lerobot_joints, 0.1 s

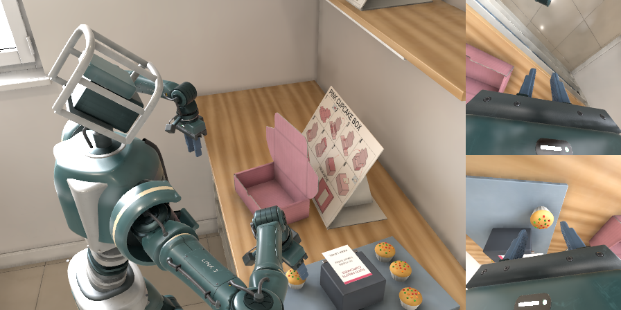R joints 108 85 -120 140 -114 68 -128, 354 -295 86, 35 5 -94, -13 99 1, 66. L joints 107 65 -100 129 -84 89 -106, 354 240 156, 5 1 -100, -17 99 0, 30. Torso joints 429. Base. Camera -154 -966 984, 40 74 -55, 86 -51 -7
{"right_j1.pos": 108.1, "right_j2.pos": 85.1, "right_j3.pos": -119.6, "right_j4.pos": 139.8, "right_j5.pos": -114.0, "right_j6.pos": 67.7, "right_j7.pos": -128.1, "right_grip.pos": 60, "left_j1.pos": 106.8, "left_j2.pos": 64.6, "left_j3.pos": -100.1, "left_j4.pos": 129.4, "left_j5.pos": -83.7, "left_j6.pos": 88.6, "left_j7.pos": -106.0, "left_grip.pos": 28, "t1.pos": 428.6, "forward.pos": 0.0, "left.pos": 0.0, "turn_left.pos": 0.0}

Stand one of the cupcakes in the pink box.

{"right_j1.pos": 107.9, "right_j2.pos": 83.8, "right_j3.pos": -119.4, "right_j4.pos": 138.6, "right_j5.pos": -113.7, "right_j6.pos": 67.3, "right_j7.pos": -127.8, "right_grip.pos": 60, "left_j1.pos": 106.8, "left_j2.pos": 64.5, "left_j3.pos": -100.1, "left_j4.pos": 129.3, "left_j5.pos": -83.8, "left_j6.pos": 88.5, "left_j7.pos": -106.1, "left_grip.pos": 28, "t1.pos": 428.6, "forward.pos": 0.0, "left.pos": -0.2, "turn_left.pos": 0.0}
